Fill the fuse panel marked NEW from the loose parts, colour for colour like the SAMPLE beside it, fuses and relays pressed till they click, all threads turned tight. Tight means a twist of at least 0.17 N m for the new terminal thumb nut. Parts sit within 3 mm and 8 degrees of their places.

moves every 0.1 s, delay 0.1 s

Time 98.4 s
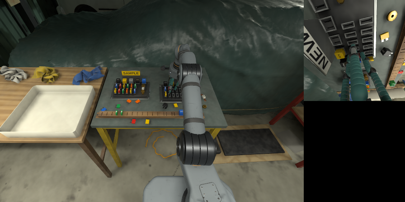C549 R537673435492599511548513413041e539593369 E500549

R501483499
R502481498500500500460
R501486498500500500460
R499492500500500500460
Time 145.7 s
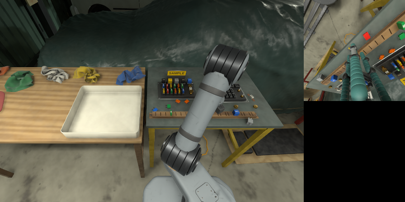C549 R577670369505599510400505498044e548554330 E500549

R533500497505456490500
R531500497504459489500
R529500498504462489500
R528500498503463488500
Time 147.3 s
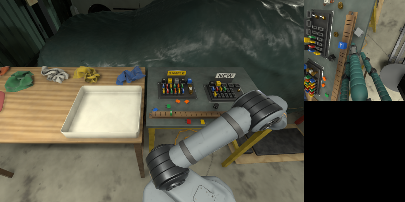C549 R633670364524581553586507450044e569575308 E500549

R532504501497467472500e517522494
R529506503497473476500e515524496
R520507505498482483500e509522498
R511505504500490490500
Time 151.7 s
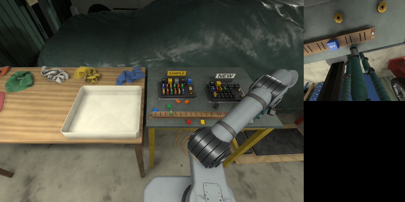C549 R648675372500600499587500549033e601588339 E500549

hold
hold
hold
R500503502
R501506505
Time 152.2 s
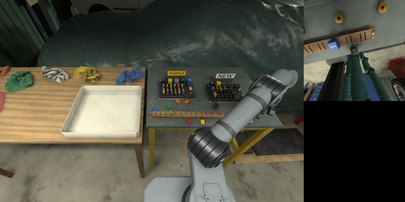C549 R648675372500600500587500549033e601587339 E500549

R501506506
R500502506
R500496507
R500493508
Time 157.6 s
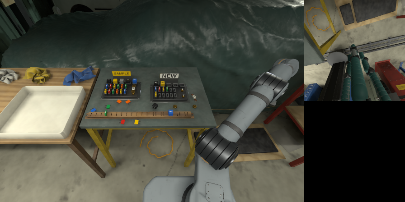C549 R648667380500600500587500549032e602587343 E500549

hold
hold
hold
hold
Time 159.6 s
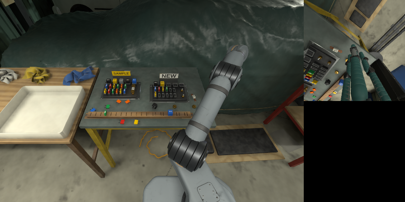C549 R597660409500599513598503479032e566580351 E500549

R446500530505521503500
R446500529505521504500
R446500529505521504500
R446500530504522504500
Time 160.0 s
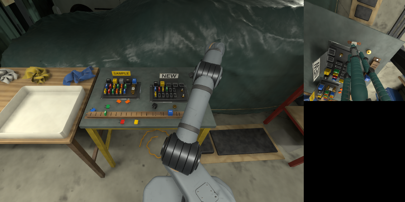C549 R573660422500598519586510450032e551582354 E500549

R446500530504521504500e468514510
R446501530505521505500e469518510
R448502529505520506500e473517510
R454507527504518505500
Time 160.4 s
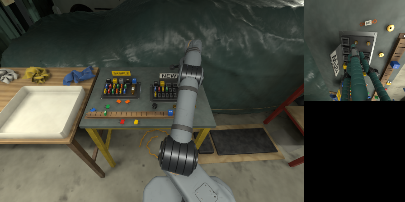C549 R550660435500597525565519427032e537588359 E500549

R464512523504515504500
R479513515503509503500
R490509507502504502500
hold
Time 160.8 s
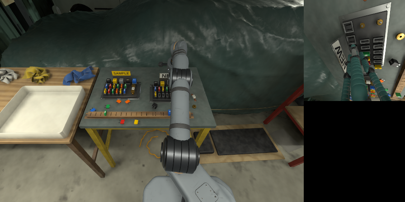C549 R537665443500596529550525417032e530595363 E500549

R500501501
hold
hold
hold
hold
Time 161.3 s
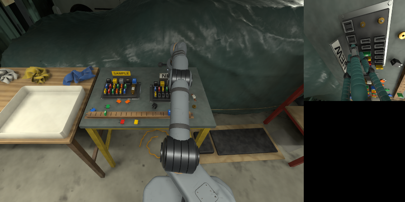C549 R536665444500596529549526417032e529596363 E500549

hold
hold
hold
hold
R499500500
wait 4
R501501502
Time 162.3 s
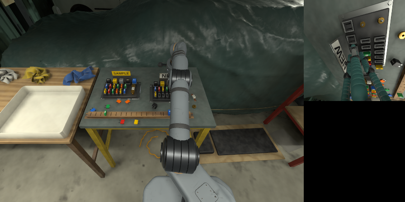C549 R536665444500596529549526417032e529596363 E500549

R502503503500500501500
R502504503
R501504502500499501500
R499503501
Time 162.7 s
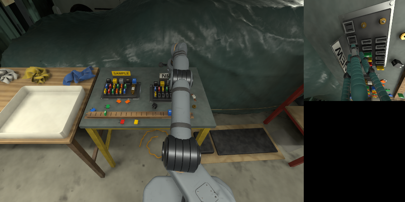C549 R537667445499596529549526417032e530597364 E500549

R500503501
R501503501
R502502501
hold
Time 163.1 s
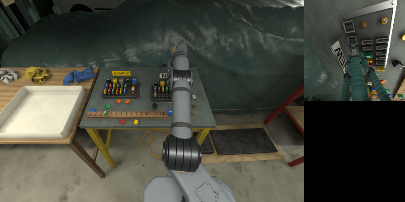C549 R536668445498596529550526417032e531598365 E500549

R500502501
R498501500
R499501499
R500502499
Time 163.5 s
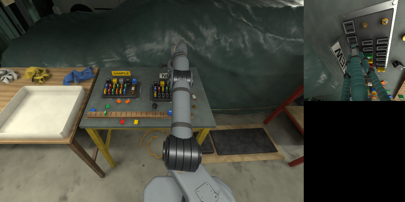C549 R537668445499596529550526417032e531598365 E500549

R499503499
R499503499
R499504498
R499504498
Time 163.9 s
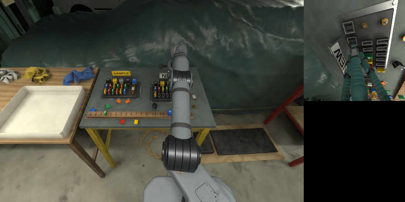C549 R537669445498595530550526417032e531598365 E500549

R499506497
R499507497
R500500501500500500500
hold
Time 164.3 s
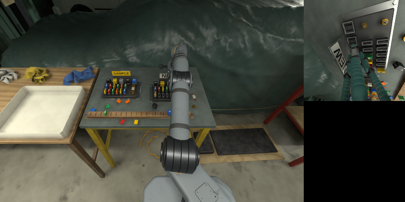C549 R537669445499595531550527418032e530598364 E500549

hold
hold
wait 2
R500500500500500500510
R500500500500500500508
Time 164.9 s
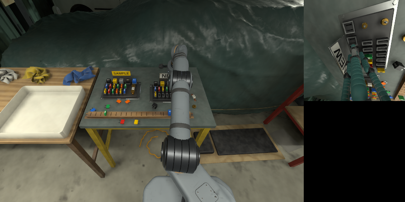C549 R537669445499595530550527418032e530598364 E500549

hold
hold
R500500501
R500501503
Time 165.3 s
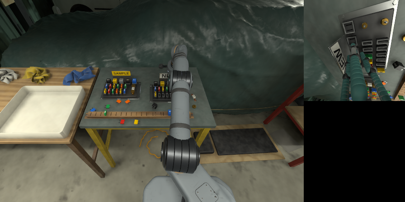C549 R537669445499595530550527418041e530598364 E500549

R500501505
R501500505
R500498503
R500495500
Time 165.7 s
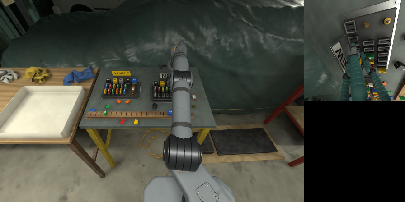C549 R537669447499595530550527418041e531599366 E500549

R500492498
R500487496
R501485496500500500460
R500488496
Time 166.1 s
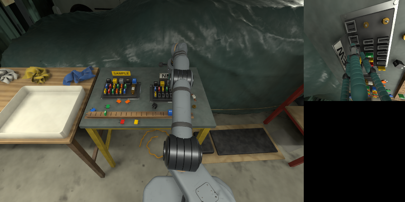C549 R537666446499595530550527418041e531597365 E500549

R500493498
R498498502501500500500
R496502506502501499500
R494504508503501499500
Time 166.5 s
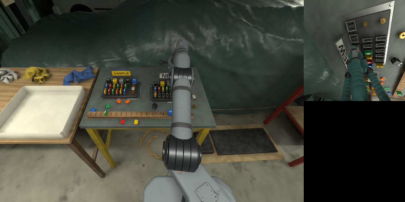C549 R537662445499595531550528418021e530594364 E500549

R493504510503501499500
R495503509503501499500
R496502506
hold
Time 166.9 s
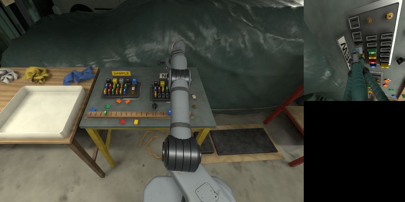C549 R534664449501594535549530418002e528597365 E500549

R499500501501500500500
hold
R500500500
hold
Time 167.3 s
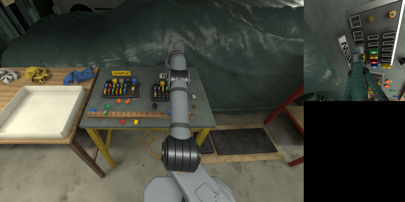C549 R534664450501593536549531418002e528597365 E500549

R501503500
R500505500
R500506500
R500505500
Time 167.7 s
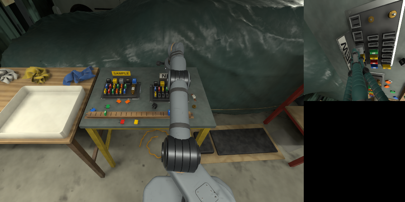C549 R534665450501593536549531418002e528598365 E500549

R501506500
R501508500
R501510500
R500510500
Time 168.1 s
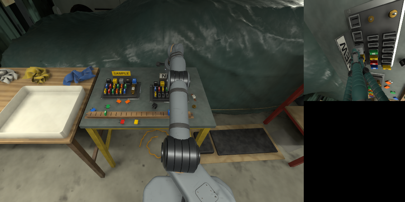C549 R534666450501593536549531419002e528599365 E500549

R501511500
R501513500
R501515499
R501517499
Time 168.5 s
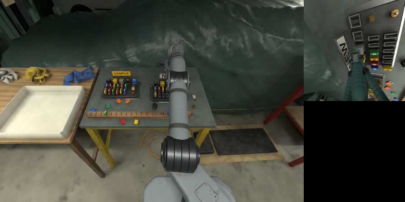C549 R534667451500593537549532419002e528599365 E500549

R501518498
R501519498
R501520497
R500502502500500500500
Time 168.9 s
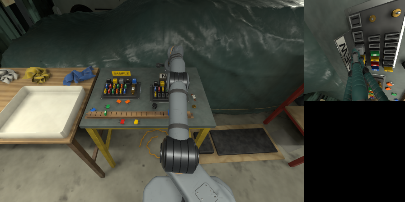C549 R534668451500592538549533419002e527600365 E500549

hold
hold
hold
hold
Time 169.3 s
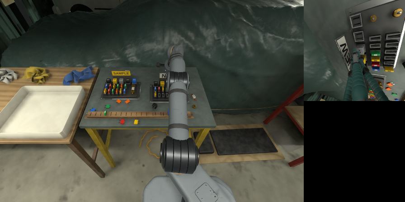C549 R533667451500592538549533419002e527599364 E500549

hold
R498496494499501500510
R495490487497502501506
R488488475495506502500
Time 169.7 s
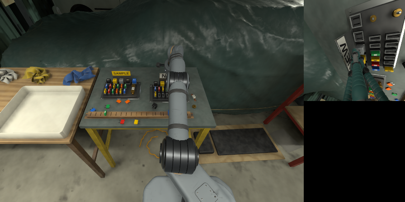C549 R533667450500593538548533419003e527599363 E500549

R481490463492510503500
R473494454489513504500
R471497449487515504538
R471500446486516503500e477487480
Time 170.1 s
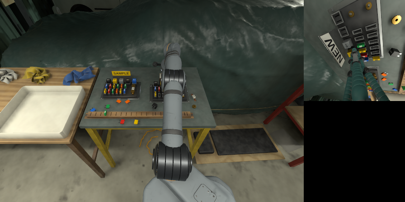C549 R526663436500596528536526411006e520591357 E500549

R470500446486517502500
R470502447486516501500
R473505451487515501500
R479512462489512500500
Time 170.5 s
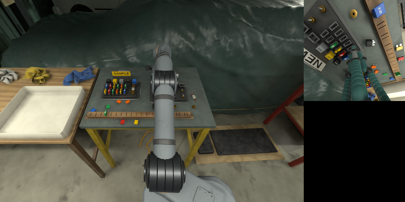C549 R513664414500599510513510401026e511586348 E500549

R486517474492508500500
R493517486
R498512495
R500506499
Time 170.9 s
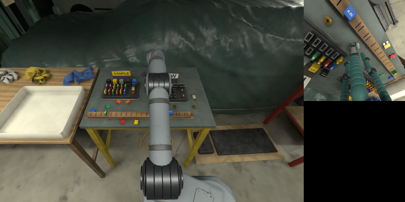C549 R506669402500600500500500400044e506586344 E500549

hold
hold
hold
R500500500500501500500
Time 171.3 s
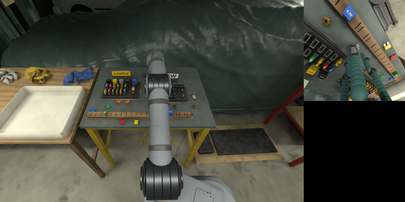C549 R506671402500600499500499400044e506587344 E500549

hold
hold
R500500500500500500464
R500502500
R500504501
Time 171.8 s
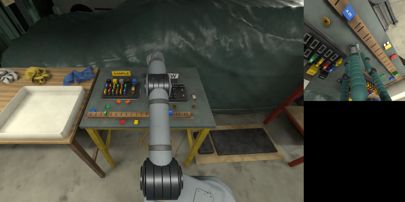C549 R506671402500600499499499400044e506587344 E500549

R500505501
R500505501
R500506501
R500506501
